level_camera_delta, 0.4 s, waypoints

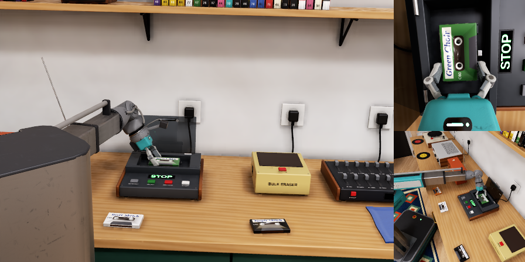R -116 606 1567, 55 83 -2, -3 0 -100, 63. Camera 663, 1 30 95, 100 -2 0

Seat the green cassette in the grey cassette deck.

R500508500500500500491
